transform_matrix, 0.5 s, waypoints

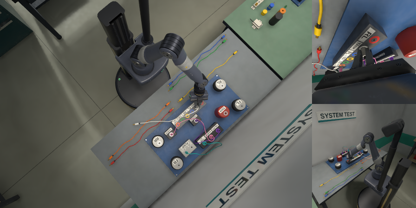R 533 69 73, 46 -34 -82, 60 80 1, 12. Base. Camera 466 -250 1370, -10 10 -99, 68 73 0
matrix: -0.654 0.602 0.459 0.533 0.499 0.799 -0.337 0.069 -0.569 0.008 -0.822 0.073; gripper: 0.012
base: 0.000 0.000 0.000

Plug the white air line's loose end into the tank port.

matrix: -0.654 0.602 0.458 0.533 0.498 0.798 -0.338 0.069 -0.569 0.008 -0.822 0.074; gripper: 0.030
